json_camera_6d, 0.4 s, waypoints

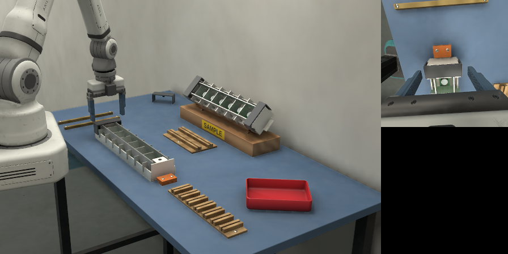R -274 -42 1752, 0 93 37, 83 -21 52, 96. Base. Camera 670, 0 -93 -36
{"arm": {"position": [-0.274, -0.042, 1.752], "rotation": [-0.559, -0.310, 0.769, 0.829, -0.206, 0.519], "gripper": 0.096}, "base": [0.000, 0.000, 0.000]}

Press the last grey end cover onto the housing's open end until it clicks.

{"arm": {"position": [-0.275, -0.042, 1.753], "rotation": [-0.559, -0.310, 0.769, 0.829, -0.205, 0.520], "gripper": 0.096}, "base": [0.039, 0.001, 0.150]}
